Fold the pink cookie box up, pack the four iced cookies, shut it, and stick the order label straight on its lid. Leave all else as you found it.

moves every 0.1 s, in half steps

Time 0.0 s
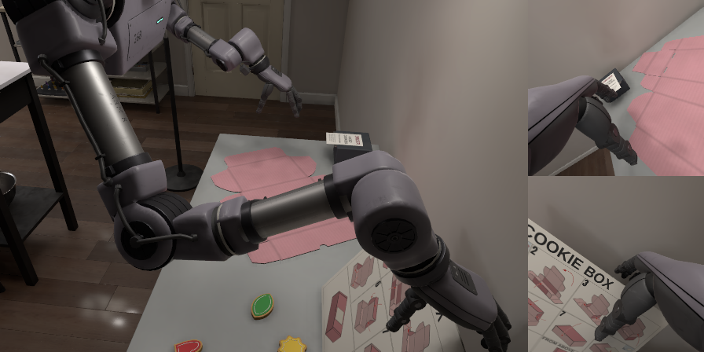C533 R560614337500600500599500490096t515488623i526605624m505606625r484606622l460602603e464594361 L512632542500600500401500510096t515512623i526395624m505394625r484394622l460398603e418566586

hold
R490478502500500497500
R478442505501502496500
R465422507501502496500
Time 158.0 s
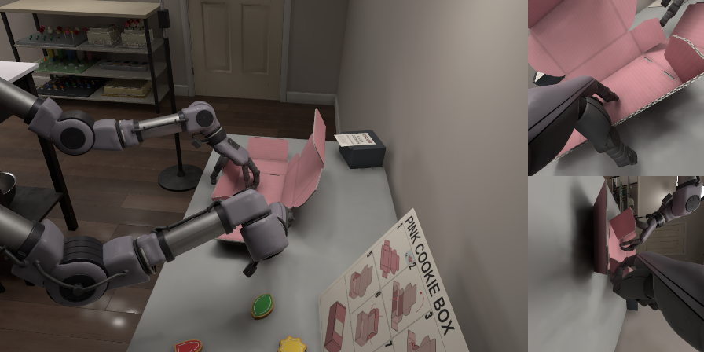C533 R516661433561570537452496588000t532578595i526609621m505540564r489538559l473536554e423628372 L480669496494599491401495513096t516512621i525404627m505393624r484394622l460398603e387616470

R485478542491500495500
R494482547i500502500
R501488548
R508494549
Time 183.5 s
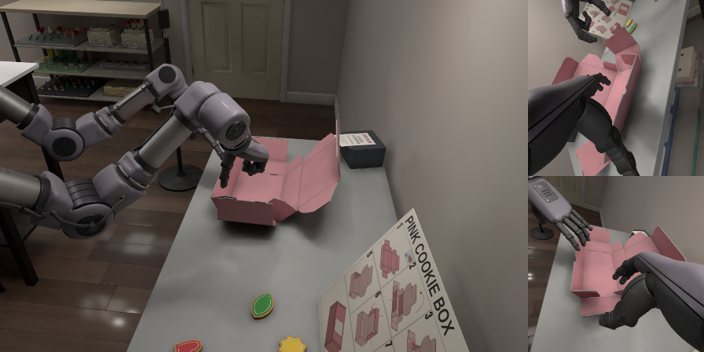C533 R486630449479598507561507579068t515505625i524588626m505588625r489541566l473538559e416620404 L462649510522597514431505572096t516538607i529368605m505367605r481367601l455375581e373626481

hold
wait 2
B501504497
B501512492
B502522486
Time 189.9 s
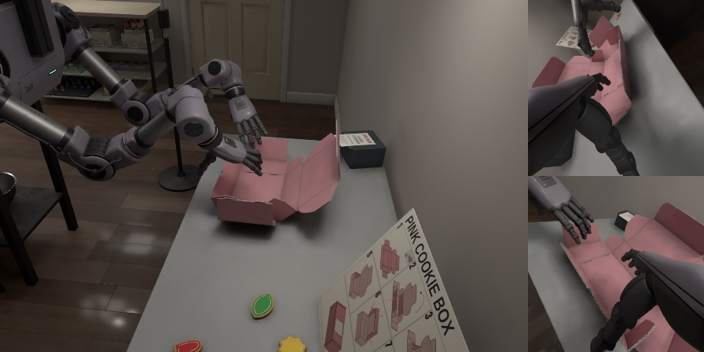C533 R476650484486598517592507538096t516470615i529632605m505632606r482625607l456622586e393640480 L486661549526597501476505597096t516538607i529368605m505367605r481367601l455375581e397644567

Rr499509494l498507492
hold
Lt511491506i500498499m500499500
Lt547461510i501495497m500497502r500498500
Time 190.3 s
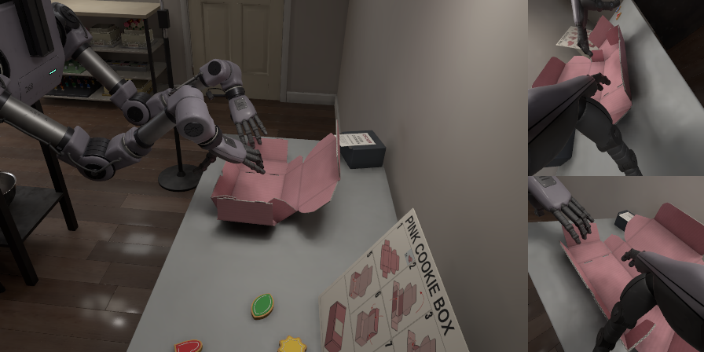C533 R476650484486598517592507538096t515462607i529632604m505633605r481632602l455625582e393640480 L486661549526597501476505597096t523533610i529367604m505366605r481367601l455375581e397644567

Lt565422497i501492495m500487500r499494499l500501501
Lt547393472i501492494m500479492r499492499l500501502
Lt502398458m500485494r499490496l500502502
Lt475433469i500497497m500495498r499495497l500502502
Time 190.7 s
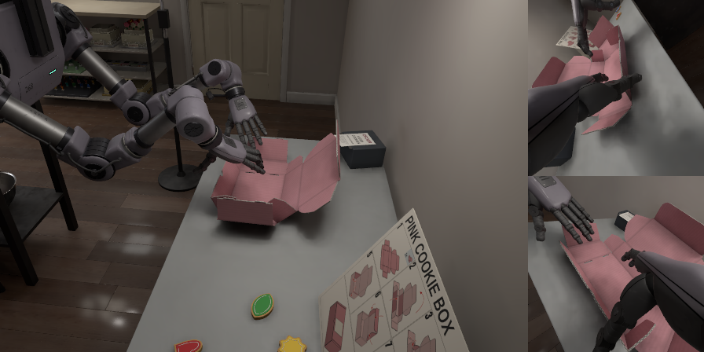C533 R476650484486598517592507538096t515462607i529632604m505633605r481632602l455625582e393640480 L486661549526597501476505597048t579415581i530358598m505345599r480355598l456377585e397644567

Li500499499m500502503l500501500
Lt488493500i500503503m500508508r500501501l500499499
Lt493506509i499509509m500548526r502518514l501503503
Lt489513516i497521518m500597507r507573520l508538518
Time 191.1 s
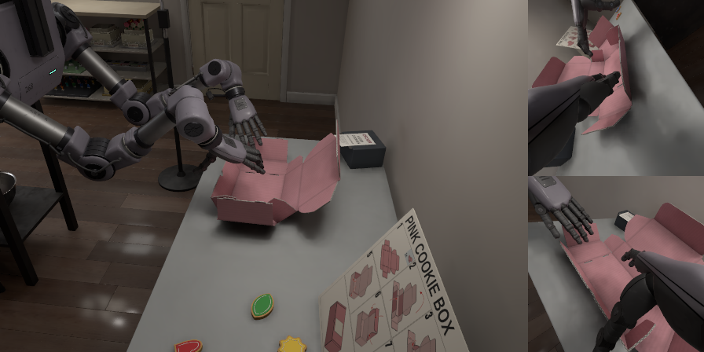C533 R476650484486598517592507538096t515462607i529632604m505633605r481632602l455625582e393640480 L486661549526597501476505597017t557402581i529363603m505376622r481367608l457381590e397644567

Lt480518516i497525518m500601459r509603485l516577502
Lt479515511m500561439r506582449l515576467
Lt484511504r502535447l508543452
Lt493505501i499506503l502510466
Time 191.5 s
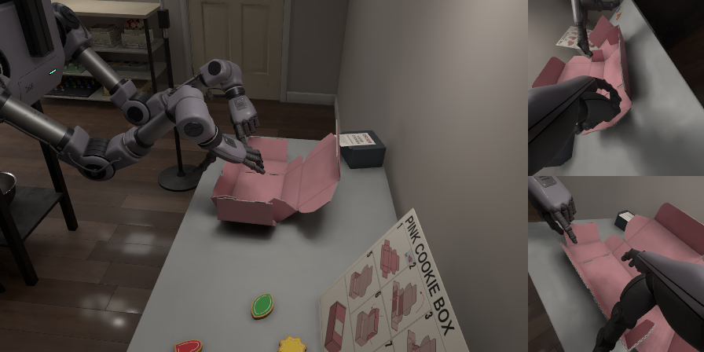C533 R476650484486598517592507538096t515462607i529632604m505633605r481632602l455625582e393640480 L486661549526597501476505597000t535420594i527386619m505460567r489464567l473464562e397644567

Lt497503501m500500496r500500492
Ri500498502m500499502r500499501l500498503 L499498502t499501501m500500498r500499494l500500496
R501500496498500499500t500503502i499495505m500495505r500496504l501495506 L492484512501510493500t499501500
R502500491494500498500t500507504i499492507m500492507r501492507l502493508 L483468523500518484500i500501501r500499497
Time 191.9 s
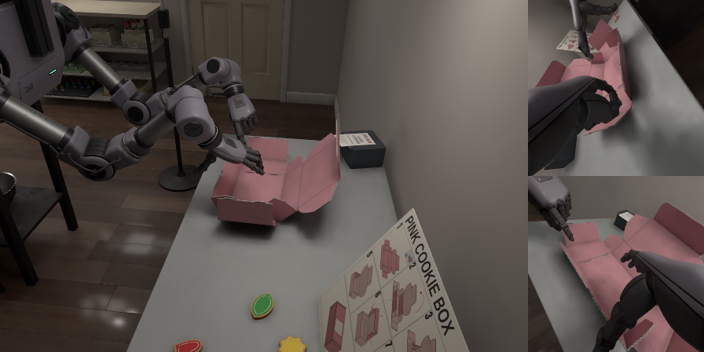C533 R476650483486598516592507538096t515463607i529630607m505632607r481631603l456622585e393640480 L486660550528596501479506598000t533422595i527389621m505460564r489463560l473464555e397645569

R502502491494500498500t500508508i499490508m500490508r501490509l502492509 L478470526500520484500
R500502494494500498500t500511509i499489509m500489509r501489509l502491509 L475482523500518487500
R499502492494500498500t500512507i499489508m500489508r501489508l502490508 L473496516501518490500
R501500493494500498500t500512506i499489508m500489508r501489508l502490508 L471506509502518489500
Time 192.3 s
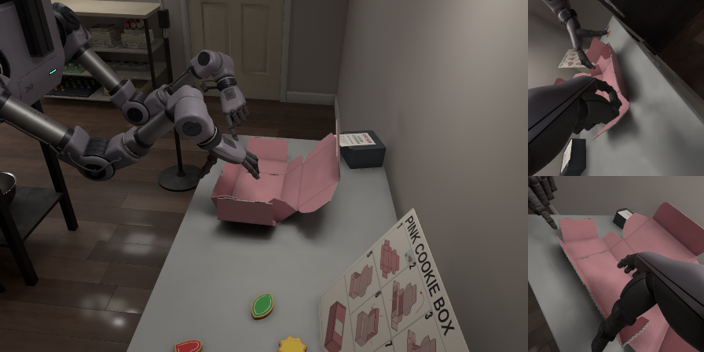C533 R476650481488599512592507538096t515477617i527616618m505617619r483616615l459609598e393640480 L480655555539592496496506600000t533422595i526390622m505460564r489463559l473464555e394648575

R502500491494500498500i499489507m500489507r501489507l502492505 L465520507503520487500
R501500493494500498500t500504502i499494503m500495503r500496503 L462532504505522485500
R500502494496500499500t500501500i499494502m500495502r500496502l501497502 L466538500506520487500
R501502496496500499500t500501500i500497501m500497501r500497501 L474536496508516488500
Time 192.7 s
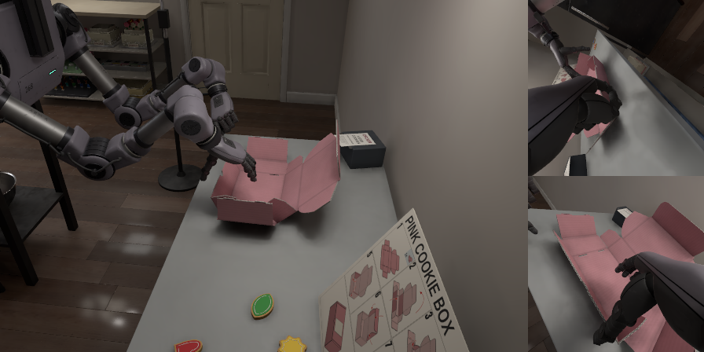C533 R477650480489599508593507537096t516483621i526607623m505609624r484609620l460603602e393640481 L473661555547588493510503600000t533422595i526390622m505460564r489463559l473464555e385653578

Rt500504502 L487522497505510491500
Rt499503501i500501499m500499500 L496506499
Rt499506502i500498501m500498501
Rt500502501i500500501m500500501
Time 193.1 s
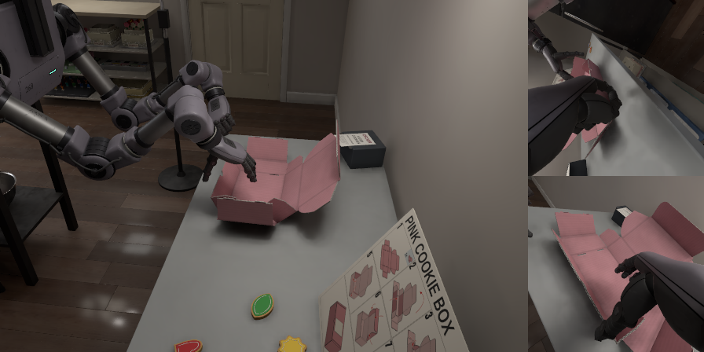C533 R477650479490599507593507537096t515488623i526606624m505606625r484607621l460602603e393640481 L472664555550586493514500599000t533422595i526390622m505460564r489463559l473464555e382655577

Rt500505501m500499500
Rt500498500m500501500
Rt500499500
L498500499
hold
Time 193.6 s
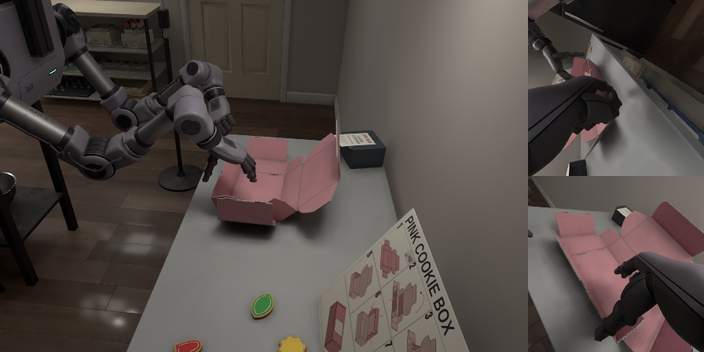C533 R477650479490599507593507537096t515488623i526604625m505607626r484607621l460602603e393640481 L472664555550586493514500599000t533422595i526390622m505460564r489463559l473464555e382655577

hold
hold
R497520500
R497542500
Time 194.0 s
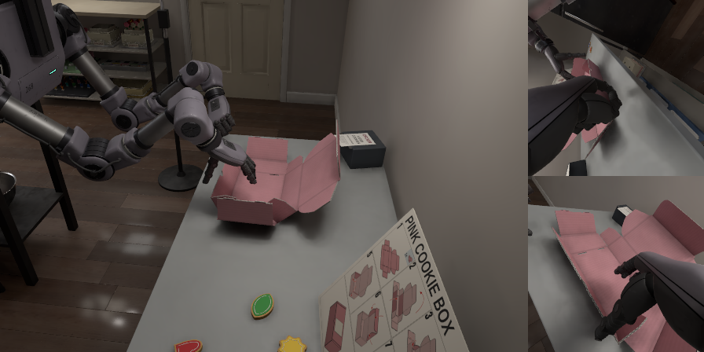C533 R477652479490599507593507537096t515488623i526604625m505607626r484607621l460602603e392641481 L472664555550586493514500599000t533422595i526390622m505460564r489463559l473464555e382655577

R497554500
R498554499
R500552500
R500552500
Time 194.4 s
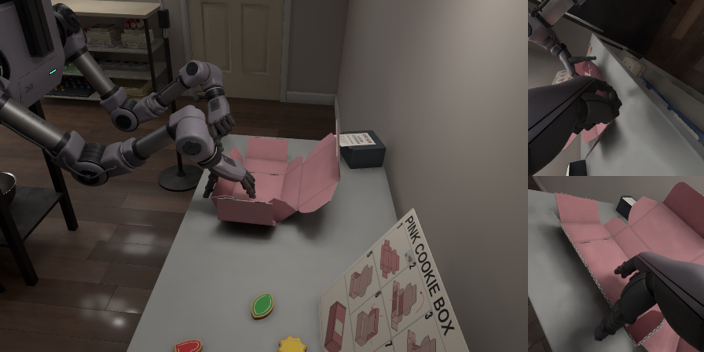C533 R477665479490599507593507537096t515488623i526603625m505607626r484606621l460602603e388645480 L471664555550586493514500599000t533422595i526390622m505460564r489463559l473464555e382655577

R497544500
R496532499
R497518497
R496516499
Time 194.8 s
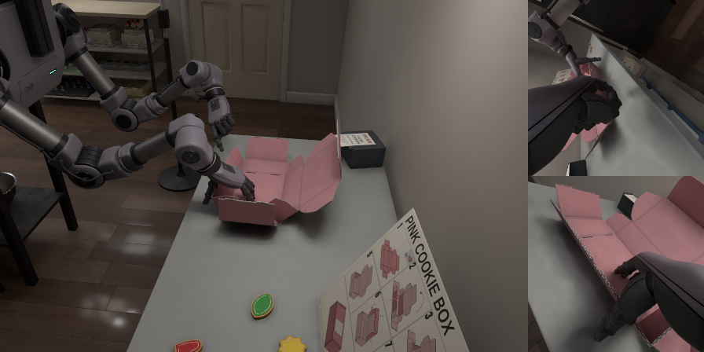C533 R476669480491599507593505537096t516487623i526603625m505606625r484606621l460602603e385647480 L472664555550586493514500599000t533422595i526390622m505460564r489463559l473464555e382655577

Rt499501500
hold
hold
hold
Rm500500501 L522506490
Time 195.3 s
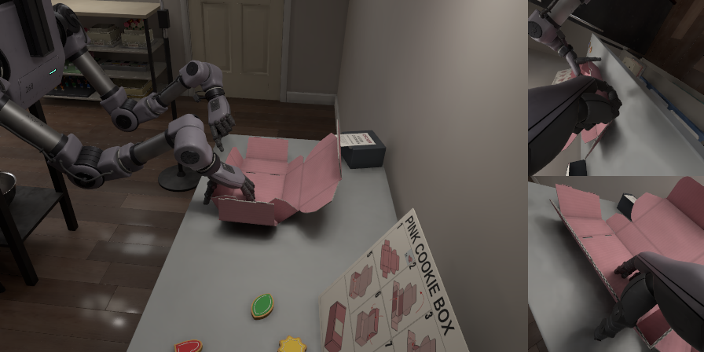C533 R476669480492599507593504537096t516488623i526603625m505606625r484606621l460602603e385647480 L472664555550586493514500599000t533422595i526390622m505460564r489463559l473464555e382655577

L543512481500498500500
L543512481
Rt499501500 L533508483
L533498489
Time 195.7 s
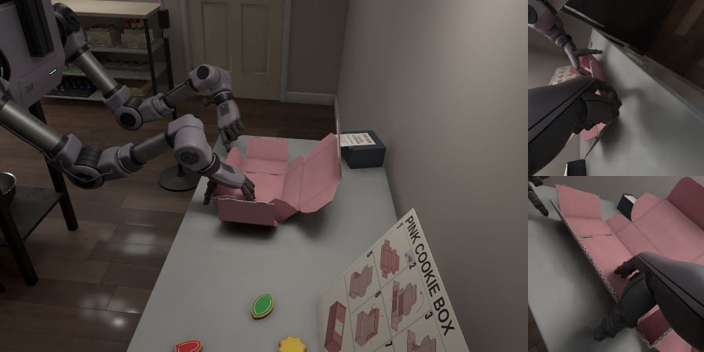C533 R476669480493599507593504537096t515488623i526603625m505606625r484606621l460602603e385647480 L480666551550587493513500599000t533422595i526390622m505460564r489463559l473464555e388651573

L541486493500500500500
Rm500500501 L542480491
R497514497499500507500 L542480488
L537484482
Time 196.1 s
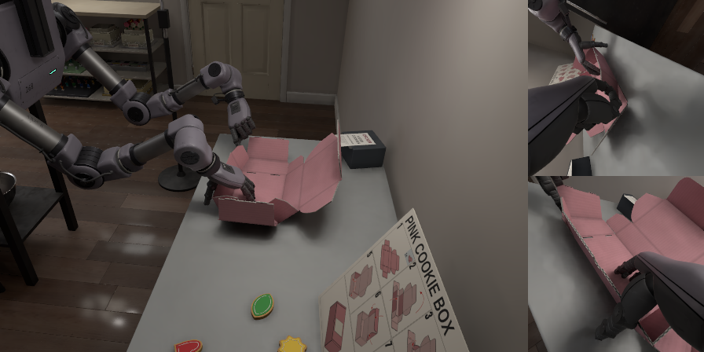C533 R477669479493599507593504538096t514489623i526603625m505607625r484606621l460602603e385647480 L489663549549587493513500599000t533422595i526390622m505460564r489463559l473464555e397645571

Rt500499500 L534486476497500503500
Rt501499500m500500502 L525494474491500513500i500499499
L515500476485502524500
L511504478484502528500
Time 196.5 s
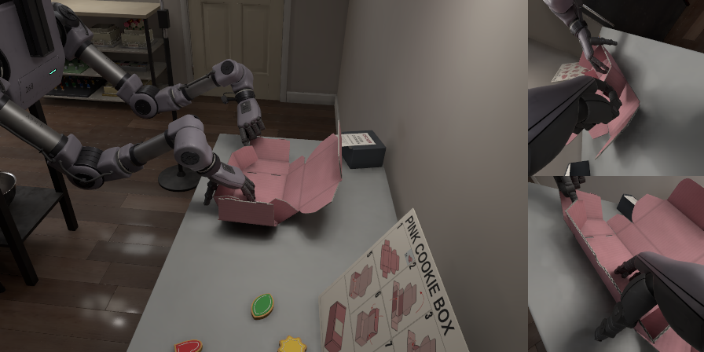C533 R477669479493599507593504538096t515488623i526604625m505607625r484606621l460602603e385647480 L495661544543590489514505599000t533422595i526392622m505460564r489463559l473464555e404637570

L510504477484502528500
L503502471485502524500
R494514500m500500501 L497500466489502516500
Rm500500501 L491498458i500497499
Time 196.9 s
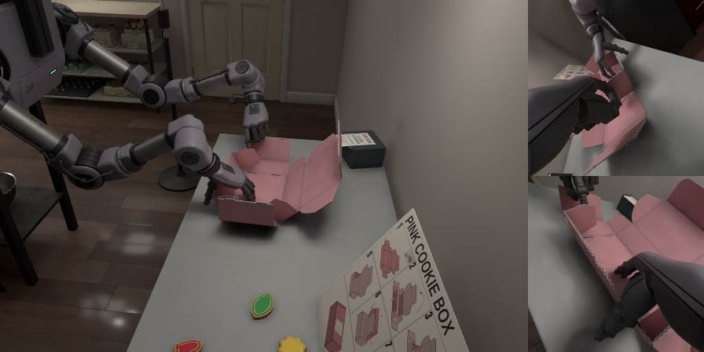C533 R477669479493599507593504538096t515487623i526604625m505606626r484606621l460602603e385647480 L496662537524594477513520597000t533422595i526392622m505460564r489463559l473464555e411629570

L485498456499500502500
L475502458
L469508463i500497499
L465514467i500497499
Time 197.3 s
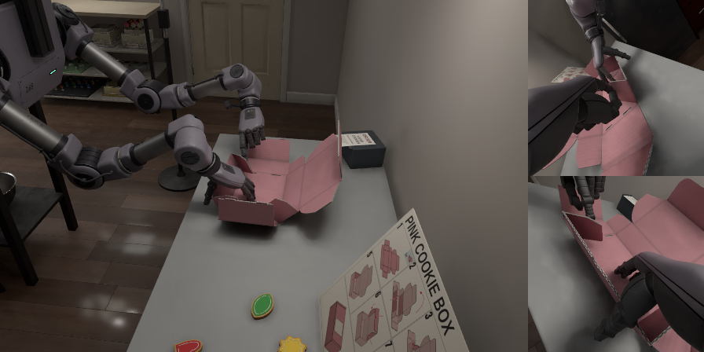C533 R477669479493599507593504538096t515487623i526604625m505607625r484606621l460602603e385647480 L491662528523594477513521597000t533422595i526391621m505460564r489463559l473464555e407633564

L465516473i500497499
L476510485
hold
L499502502
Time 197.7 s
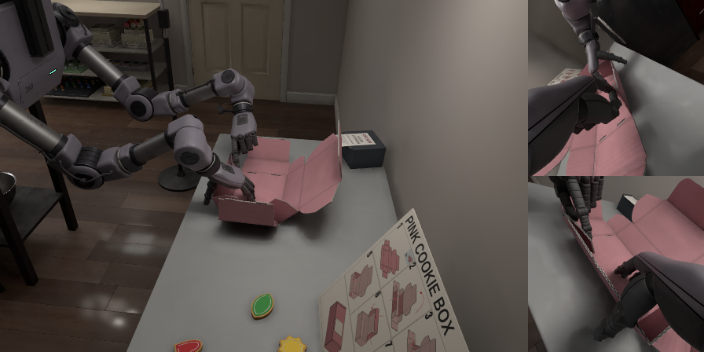C533 R477669479493599507593504538096t515487623i526604625m505607625r484606621l460602603e385647480 L487664524523594477513521597000t533422595i527388621m505460564r489463559l473464555e403637560

Rm500499501 L499502502
hold
Li500501500
Rt499501500
L496502502i500501501
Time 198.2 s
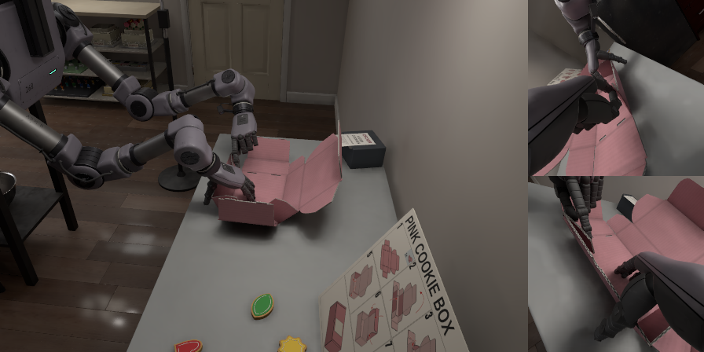C533 R477669479493599507593504538096t515487623i526604625m505607625r484606621l460602603e385647480 L487664524523594477513521597000t533422595i527389621m505460564r489463559l473464555e403637560

hold
Li500501501
hold
Li500500499
Rt500499500 Li500500499
Li500501500
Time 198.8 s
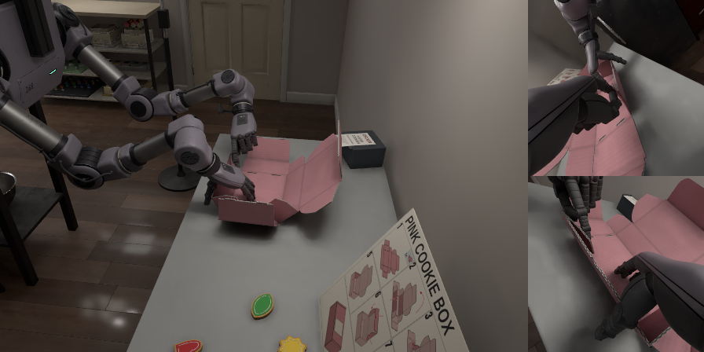C533 R477669479493599507593504538096t515487622i526604625m505607625r484606621l460602603e385647480 L486664524523594477513521597000t533422595i527389621m505460564r489463559l473464555e403637561

hold
Li500502501
Rm500499500 Li500501501
Rt501502500
Rt501502501m500498501
hold
Ri500499500m500500501r500498500l500499501
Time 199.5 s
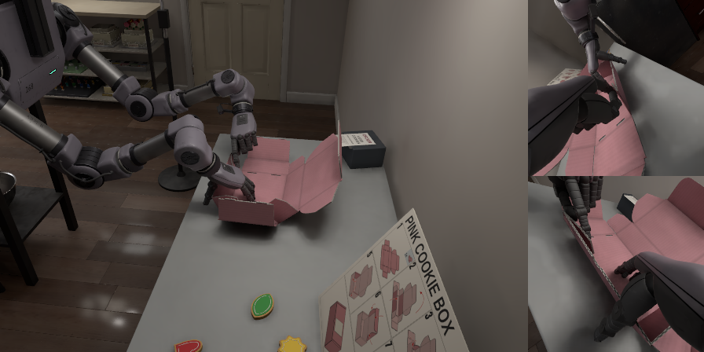C533 R477669479493599507593504538096t515487623i526603625m505607625r484606621l460602603e385647480 L486664524523594477513521597000t533422595i526390622m505460564r489463559l473464555e403637561

Rt500506501i500497501m500499500r500495500l501497502 L511496512
Rt500505501r501494500l501496502 L529490530i500500499
Rl501496502 L539486547i500499499
Rt499502501i500498500m500495502r501494500l501496502 L538490551i500499499
